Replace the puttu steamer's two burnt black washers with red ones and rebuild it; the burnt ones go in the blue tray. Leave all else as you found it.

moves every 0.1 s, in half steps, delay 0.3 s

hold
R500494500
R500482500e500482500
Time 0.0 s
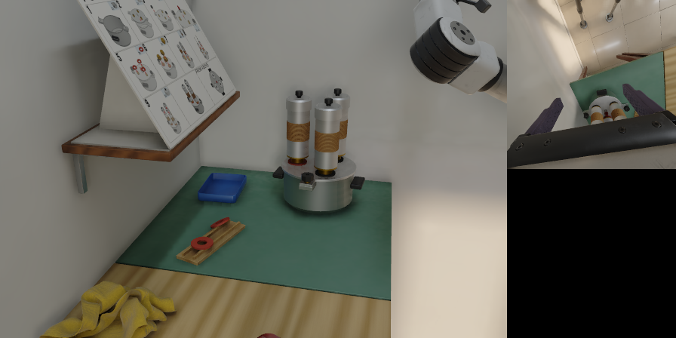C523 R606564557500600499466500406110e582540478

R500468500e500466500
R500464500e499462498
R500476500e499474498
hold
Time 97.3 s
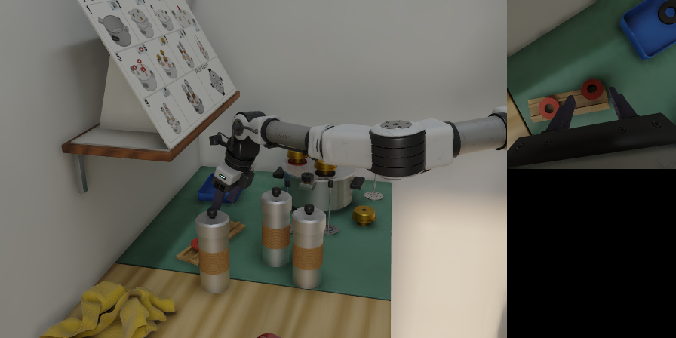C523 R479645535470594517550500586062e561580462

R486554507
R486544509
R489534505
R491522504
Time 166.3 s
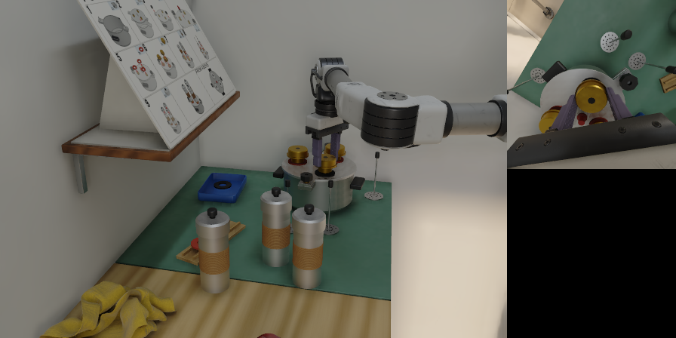C523 R544626559500600500424500435053e559569470

R500500500500388500500
R500500500502374499500
R500500500502372499500
R500500500501370497500e500502500
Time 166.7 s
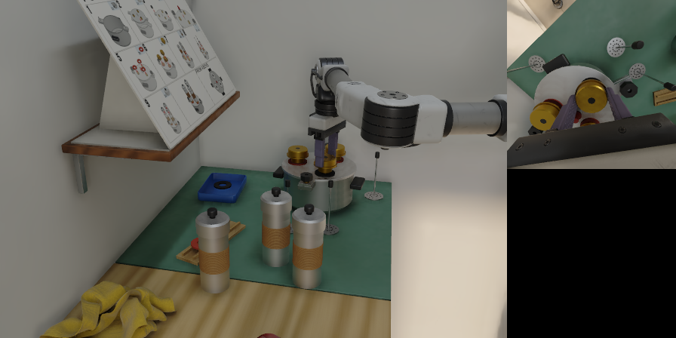C523 R544626559500600499459499409053e559568470

R500500500502370499500
R500500500502372499500
R500500500502372499500
R500500500502372499500
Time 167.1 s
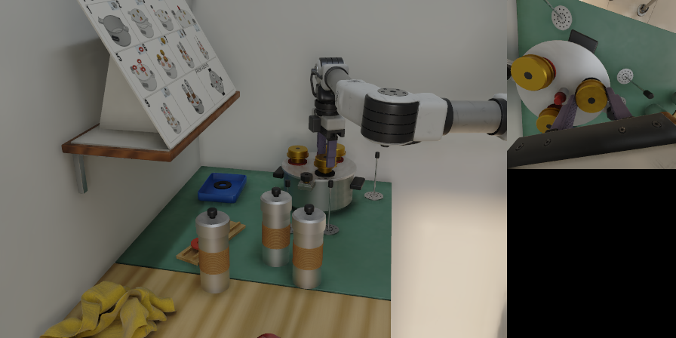C523 R544626559500600499546499411053e559568471

R500500500502370499500e501502493
R500500500502370499500
R500500500502372499500
R502500499502372499500
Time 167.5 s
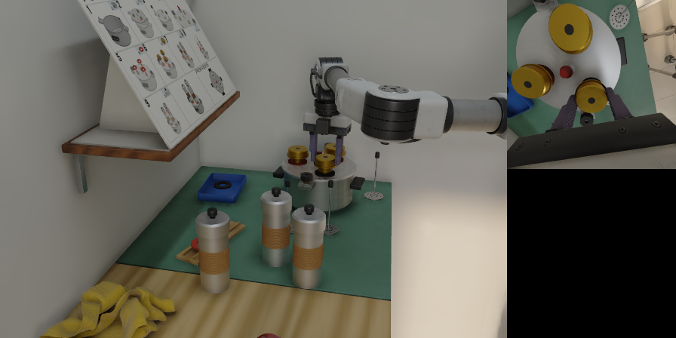C523 R544626559500600499598500481053e559566471

R502500499502372499500
R502500499502372499500
R502500499502372499500e501500493
R502500499504372498500
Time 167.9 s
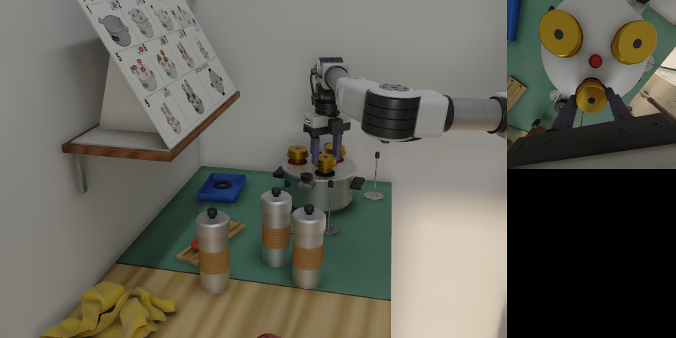C523 R544626559500600500576501565053e559565470

R502500499504370498500
R503500501504370498500
R503500501504372498500
R503500501504372498500
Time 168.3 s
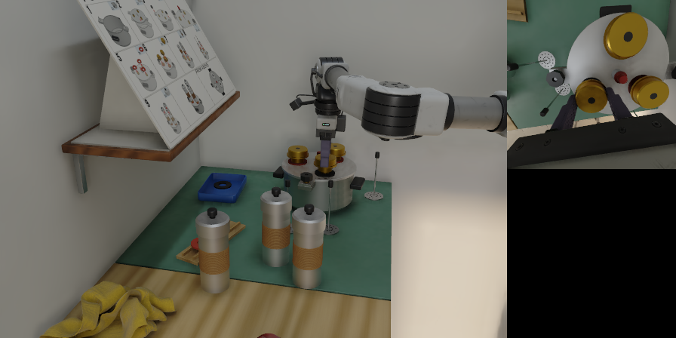C523 R544626559499600499497501600053e559564471

R503500501504372498500
R501500502504372500500e501496497
R501500502503398501510
R501500502503446501509
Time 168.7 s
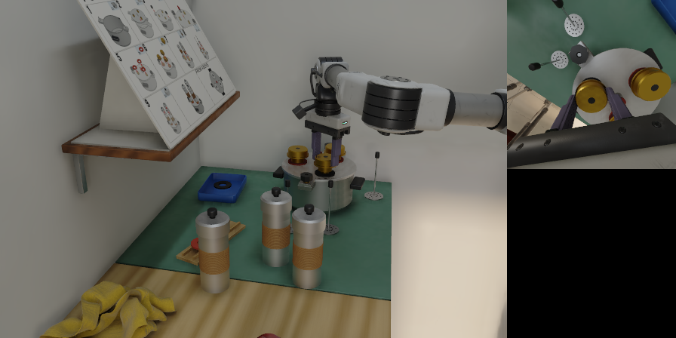C523 R544626559500600499420501560053e559561471

hold
hold
hold
R499500498500500500500
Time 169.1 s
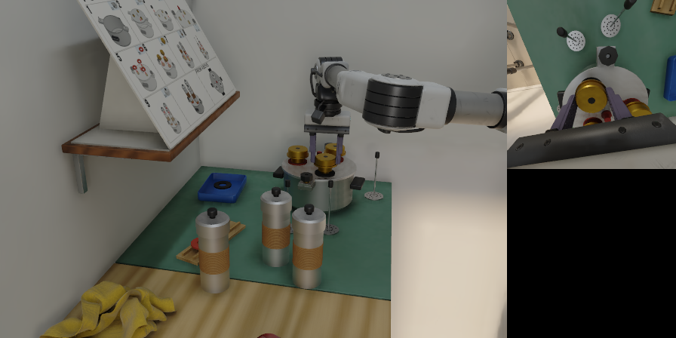C523 R544626559500600500402500517061e559561471

R500500500500526500500
R500500500500574500500
R500500500501612502500
R500500500501626502500
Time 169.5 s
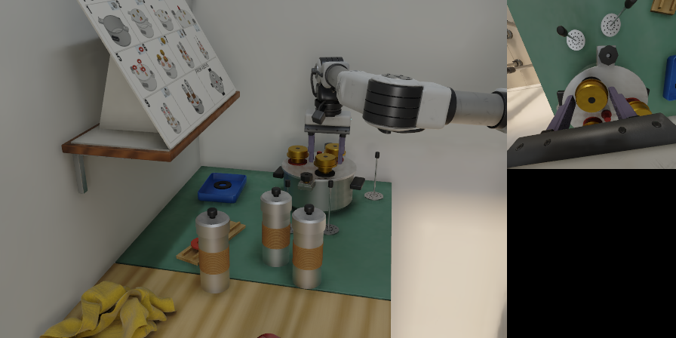C523 R544626559500600500404500529062e559561470

R500500500499628503500
R500500500499628503500
R500500500499628503500
R500500500500628500500e499514498
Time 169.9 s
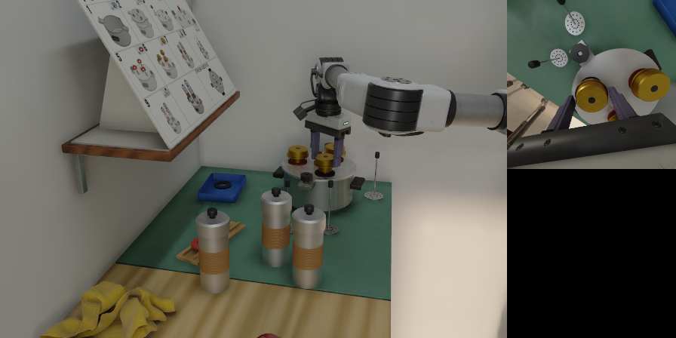C523 R544626559500600500451500587062e559563470

R500500500500630500500
R500500500500630500500
R500500500499628503500
R500500500501628502500
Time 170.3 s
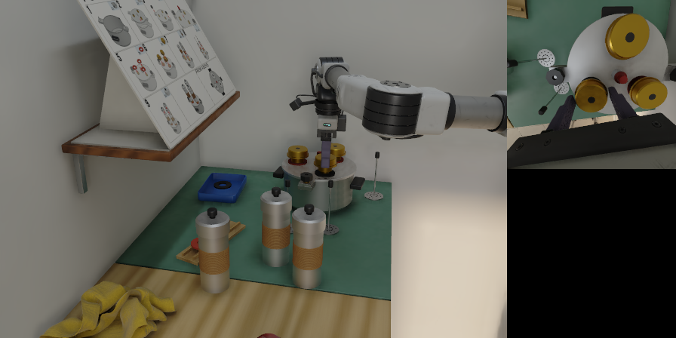C523 R544626559500600500538499593062e559565470

R500500500501628502500
R498500501500628500500
R500500500498628501500
R500500500499628503500
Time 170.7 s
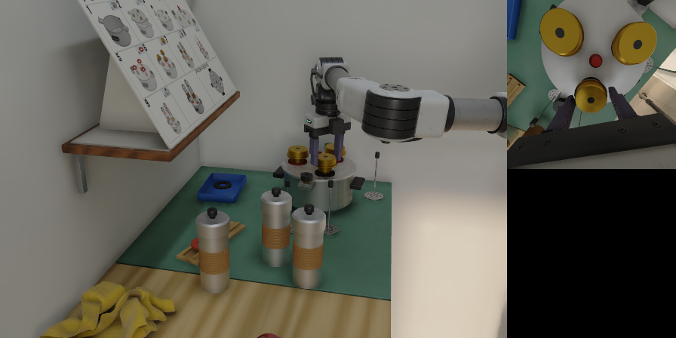C523 R544626559500600501596500528062e559566470

R500500500501628502500e499512503
R500500500500628500500
R500502500498628501500
R500500500499628503500
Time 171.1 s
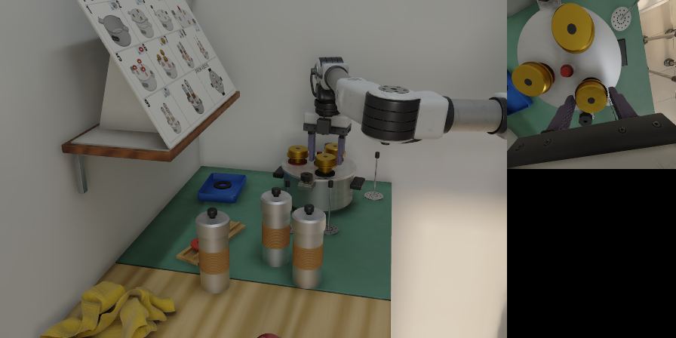C523 R544625559500600500582500442062e559567470

R500500500501628502500
R499500498500628500500
R500500500498602501460
R500500500498554501460
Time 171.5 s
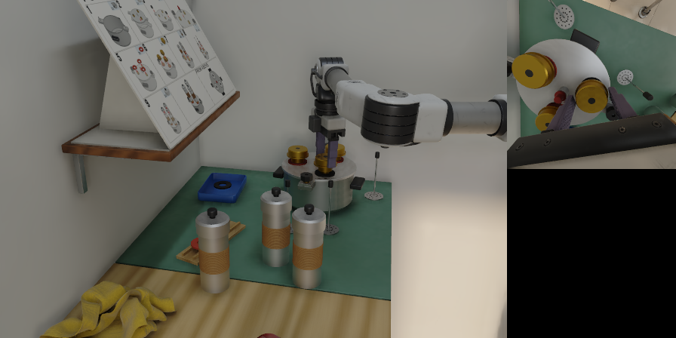C523 R544626559500600500506500400062e559568470

R500500500500516500460
hold
R500500500500500500460
R500500500500500500490
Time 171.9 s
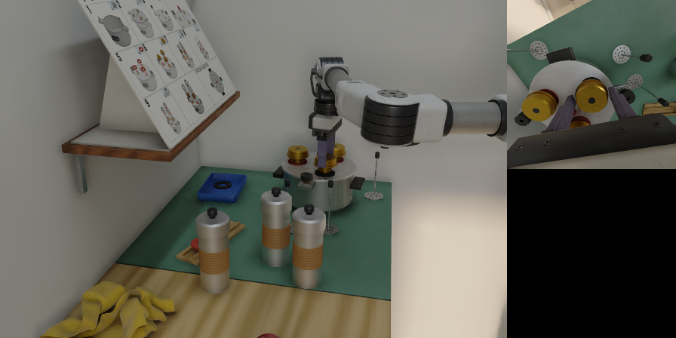C523 R544626559500600499461499408056e559568470

R500500500500472500490
R500500500500424500490
R500498500500388500500e500500500
R500498500502374499500
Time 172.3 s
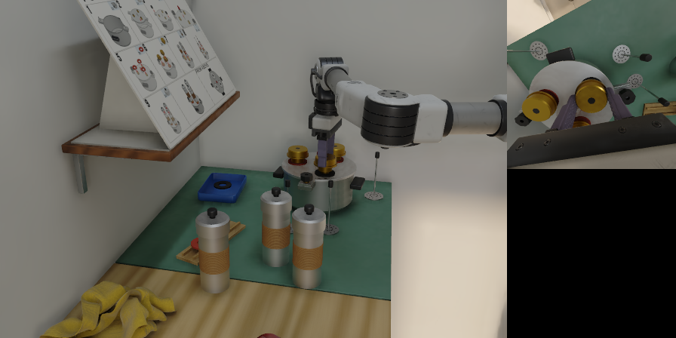C523 R544626559500600499466499406052e559568470

R500498500501372497500
R500498500501372497500
R500498500502372499500
R500498500502372499500e500500500
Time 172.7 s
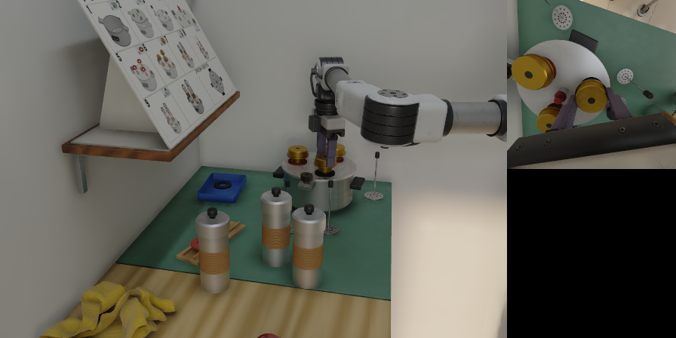C523 R544626559500600499546499411052e559568471

R500498500502372499500
R500498500502372499500
R500498500502370499500
R500498500502370499500
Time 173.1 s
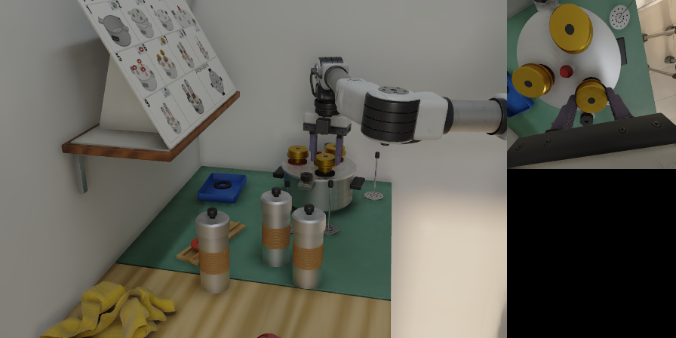C523 R544626559500600499598500481052e559567470

R500498500502372499500
R502498499502372499500e501500493
R502498499504372498500
R500498500504372498500
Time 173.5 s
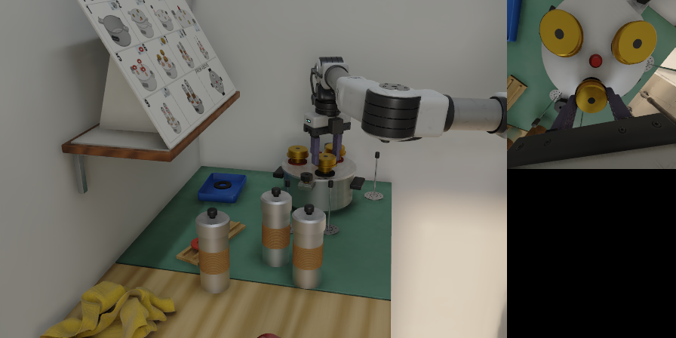C523 R544625559500600499568501573052e559565471

R500498500504372498500
R501500502504372498500
R502500499501372497500
R503500501499372498500
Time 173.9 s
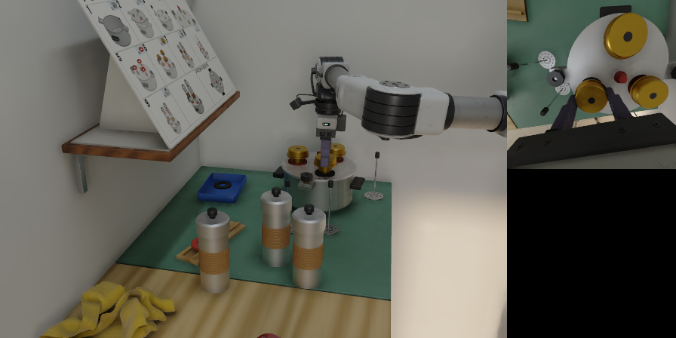C523 R544625559499600500497500600052e559564470

R500498500500372500500e500492504
R501496502500372500500
R500494500502398499500
R500492500502446499500
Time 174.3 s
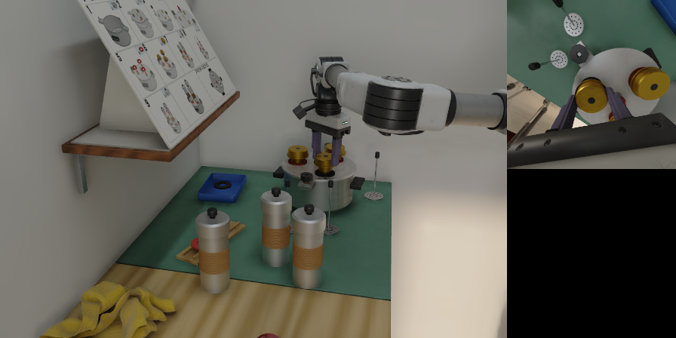C523 R544625559499600500420500560052e559561470

hold
R500496500
hold
hold
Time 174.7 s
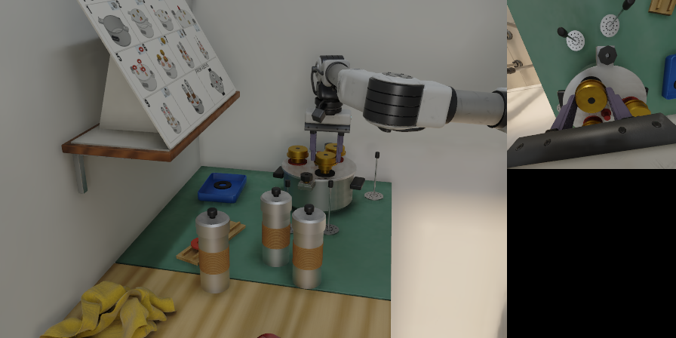C523 R544624559499600500402499518052e560560470

hold
R502480499500504500500
R506464495500516500500
R518462487500546500500
R529476477498576501500
R535488472498596501500
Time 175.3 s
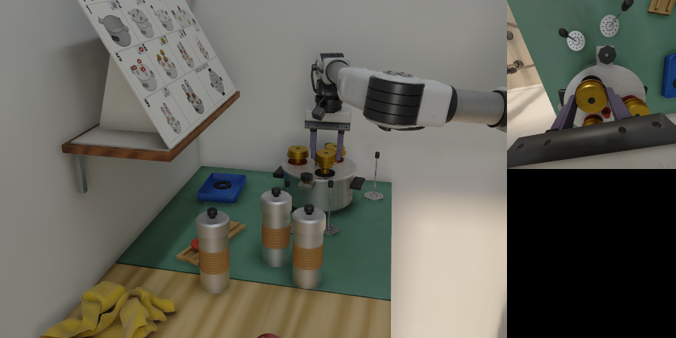C523 R545621559499600500402499522052e560558470

R537496471500604500500
R539500470500606500500e506518466
R539500470500606500500e506522466
R539502470498606501500
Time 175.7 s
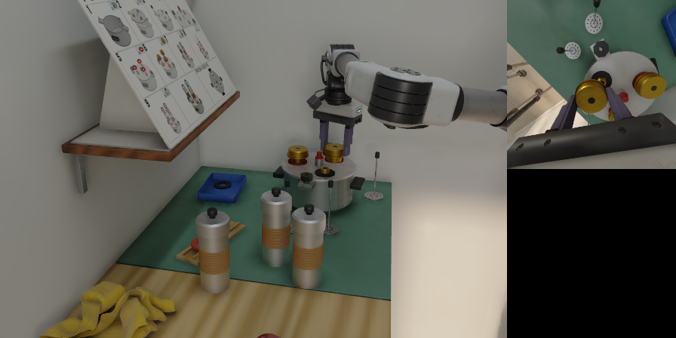C523 R551617554499600500433499574052e561558464

R537504471498606501500
R537510471500606500500
R535518472500606500500
R534534473500606500500
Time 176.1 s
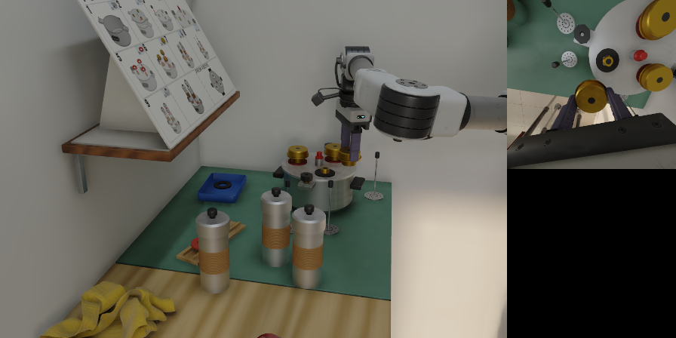C523 R559618548500600500501500600052e562562458

R531552476498602501500
R521584483500586500500
R511608490500568500500
R503612496500546500500e502562495
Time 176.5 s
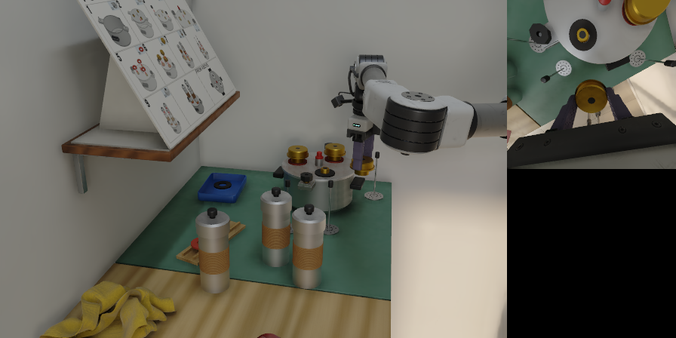C523 R567626542500600500574500568052e564567452

R500598500500530500500
R500576500500516500500
R500556500
R500536500
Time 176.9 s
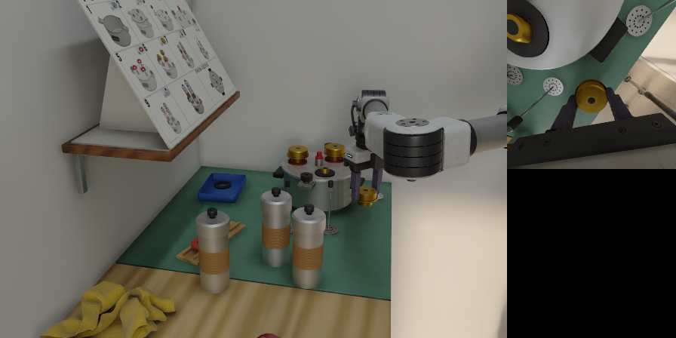C523 R568646541501600500590499544052e564578452

R500520500
R499508498
R500502500
hold
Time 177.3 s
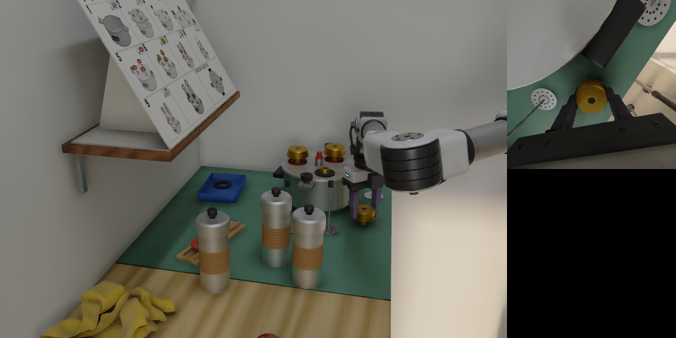C523 R568655541500600500591500541052e565582452

hold
R500500500
hold
hold
hold
R500500500500500500511
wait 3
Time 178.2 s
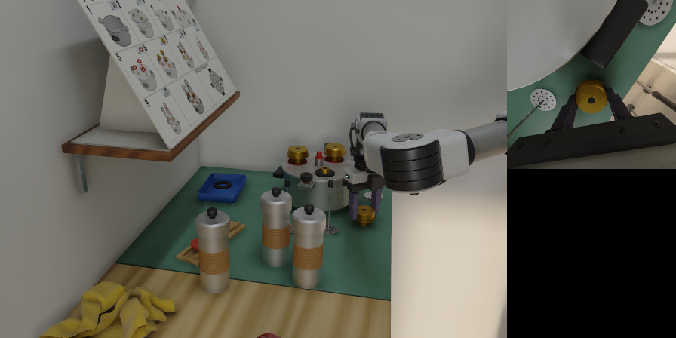C523 R568655541500600500591500541052e565582452

R500490500
R500464500500498500500
R495432503500490500500
R486404509500472500500
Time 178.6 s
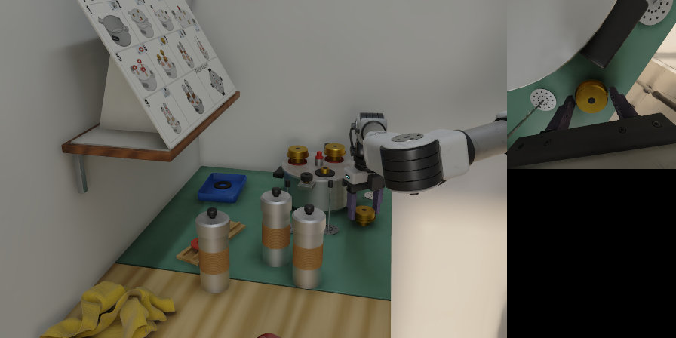C523 R568654541500600500591499541063e565582452

R476390520500452500500
R462386531500434500500
R444400544499420498497
R425430560499410498500
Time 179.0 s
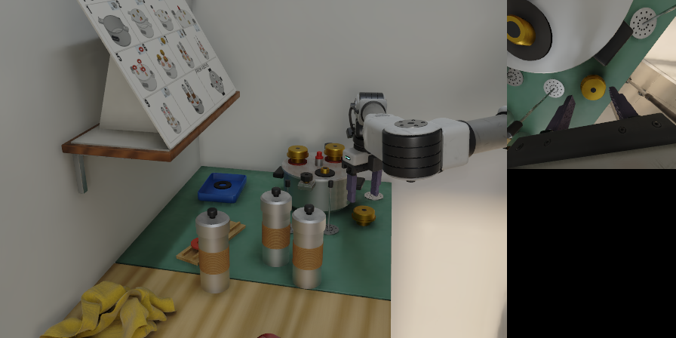C523 R565637543500600500582500557063e564573453

R416462566500412500500e482482569
R426486559501430502500
R448498540501454502500
R475502518501478502500
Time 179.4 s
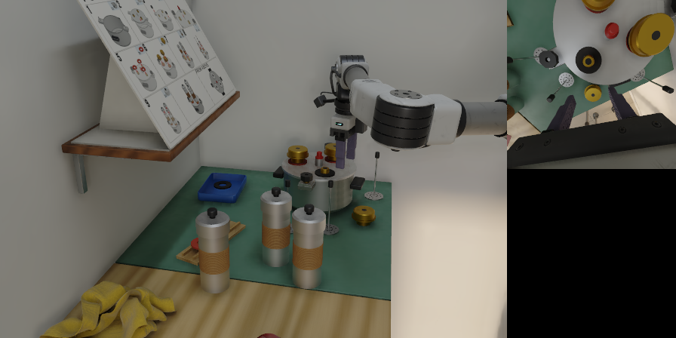C523 R551621554501600500536500593060e560565465

R491502504
hold
R500500500500500500500
hold
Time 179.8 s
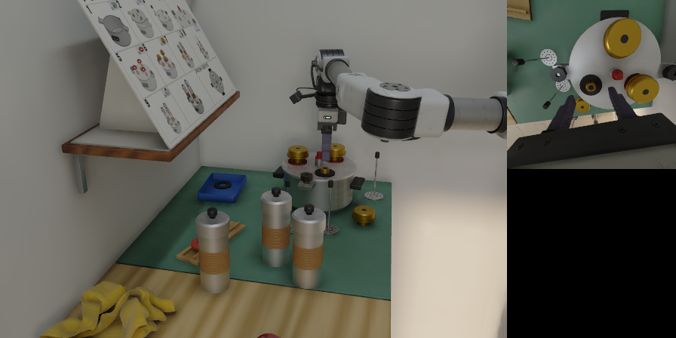C523 R544621559500600500516500599060e559565470

R500502500
R499518498
R499538498
R500550500
R500550500
R500540500
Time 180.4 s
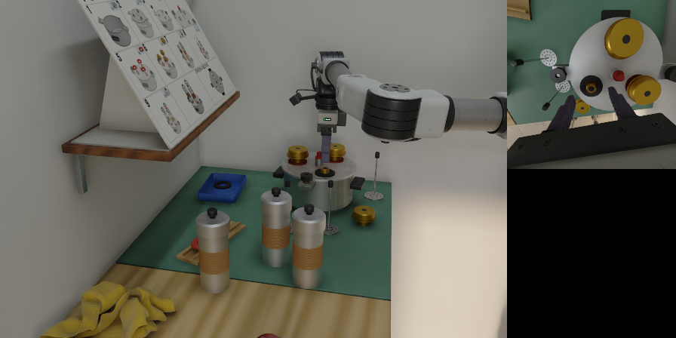C523 R544626559500600500516500599060e559567470

R500530500
R500516500
R500506500
R500502500500500500460
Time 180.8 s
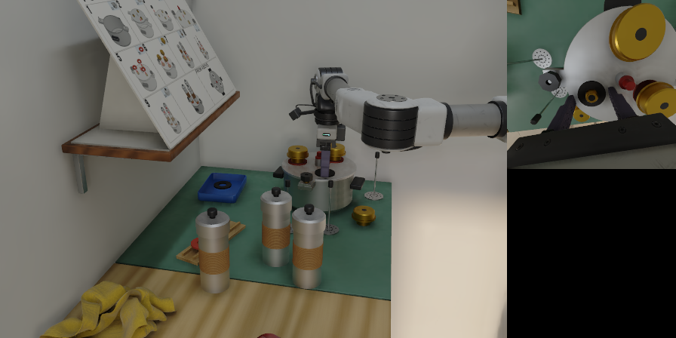C523 R544633559500600500516500599060e559571470

R500502500500500500460
R500502500502500499460
hold
R501502502502500499460
R499504503500500500490
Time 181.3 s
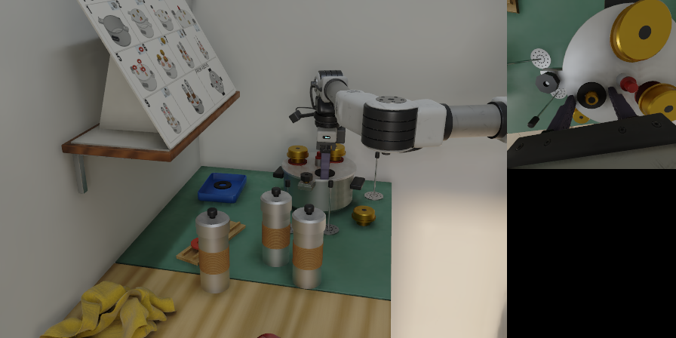C523 R544633559500600500516500599057e559571470

R499502503500500500490
R500494500500500500490
R500486500
R500476500
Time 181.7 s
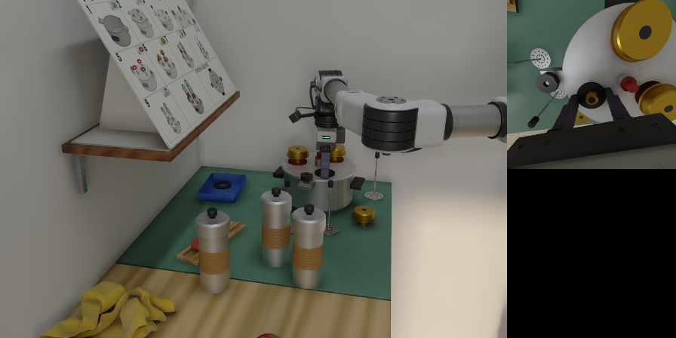C523 R544633559500600500516500599049e559571470

R500474500
R500482500
hold
hold
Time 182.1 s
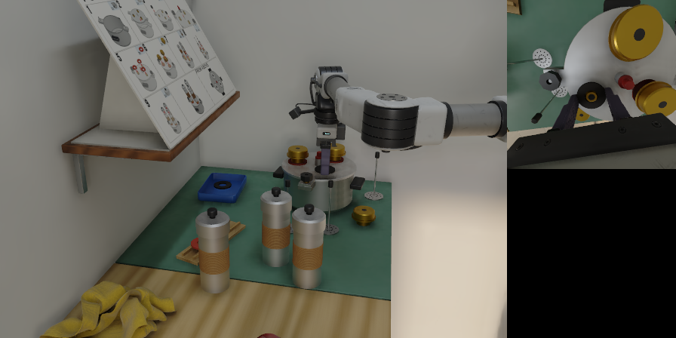C523 R544630559500600500516500599049e559569470

hold
R495472503502500504500
R486444507503500507500
R452432520510500515500
R417444535516500524500
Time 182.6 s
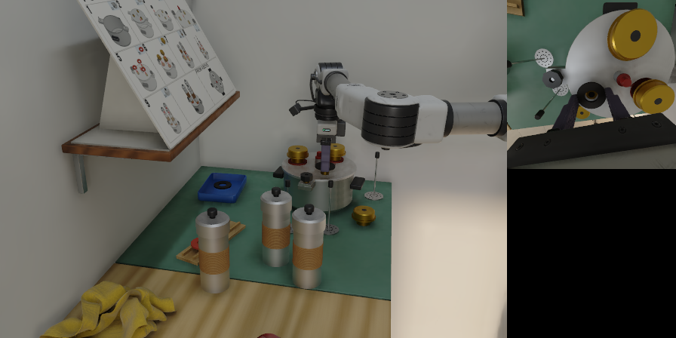C523 R544627559500600500516500599049e559568470

R388466549518500529500
R376488552518500533500
R375504553519500535500
R376516552521500534500
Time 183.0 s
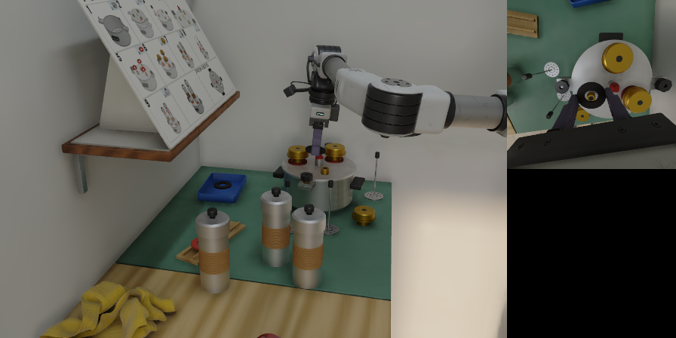C523 R532616564488599508516494599049e559562472

R388542549520500533500
R398568542516500530500
R413590535514500524500
R422596531511500519500
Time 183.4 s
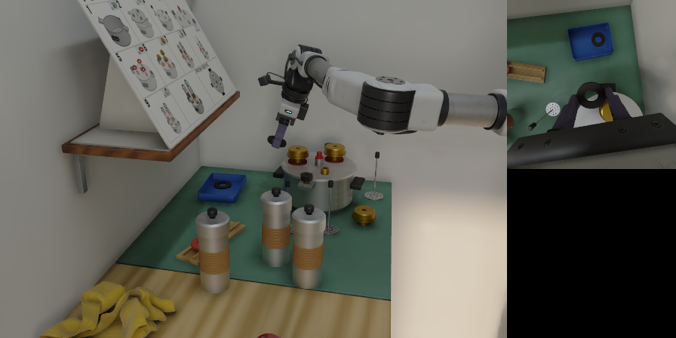C523 R507618574467592520518486597049e558566479

R417586531510500515500
R410568529508500512500
R418544523504500509500
R437524517
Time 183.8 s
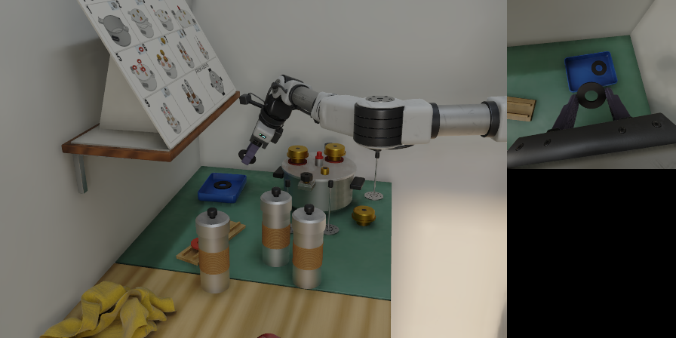C523 R490635581453584527521480596049e558578486

R465510510
hold
hold
hold
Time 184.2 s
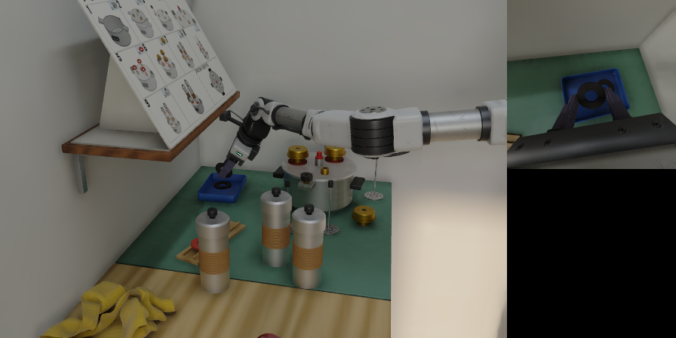C523 R475643585449581529522479595049e559583497

R500500500
R500510500
R499530498
R498544496
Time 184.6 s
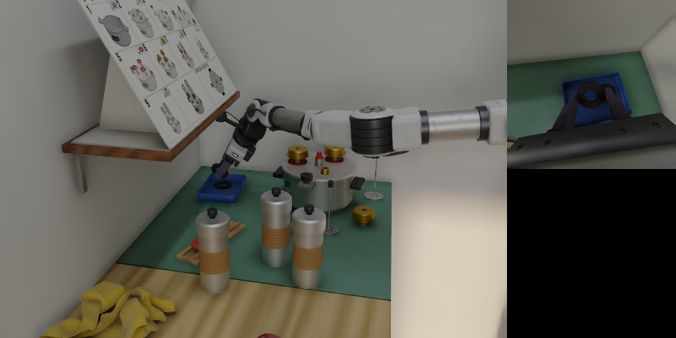C523 R474643585449581529522479595049e559583498

R497548499
R497538499
R500528500
R499516498
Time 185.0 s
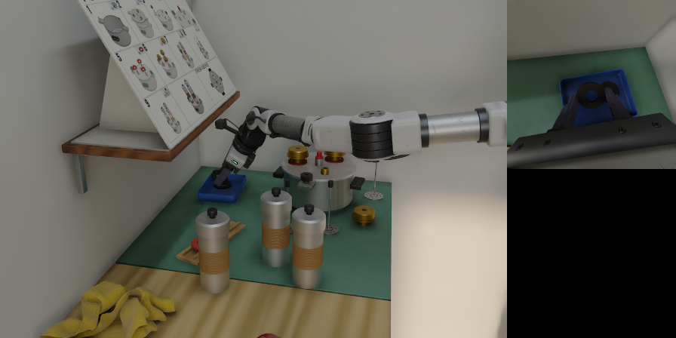C523 R474650585449581529522479595049e560587499

hold
hold
hold
R500500500500500500510
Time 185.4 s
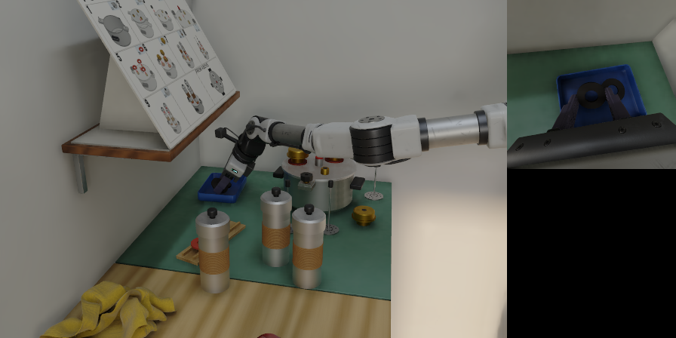C523 R474654585449581529522479595049e560589500

R500500500500500500508
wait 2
R502484499
R501454497500498500500
R510436475499490498500
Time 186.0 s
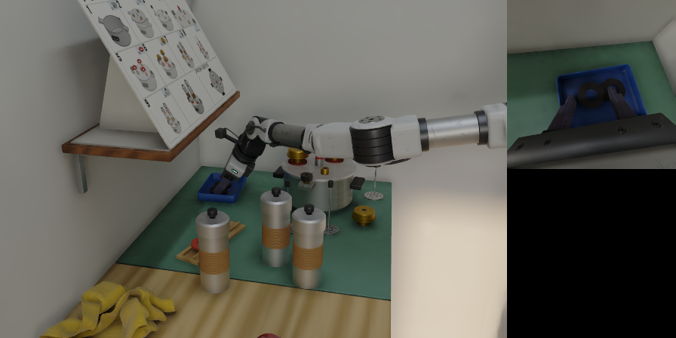C523 R474654585449581529522479595057e560589500

R530442437493478494500
R548464400489464492504
R555484379487456491500
R549500366486452493500
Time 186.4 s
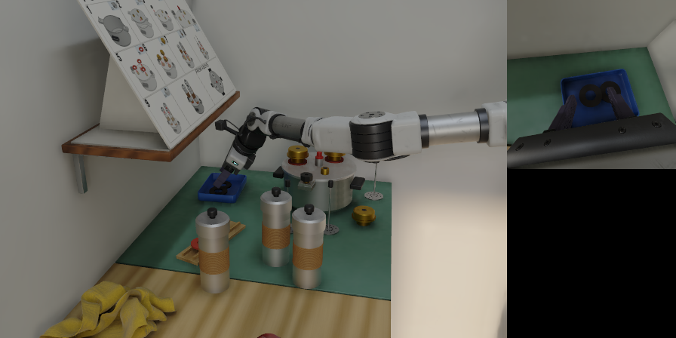C523 R475645582448581527518480596057e558583492

R535504359483450497500
R508504359483448501500
R480502359484448503500
R456502361486450507500
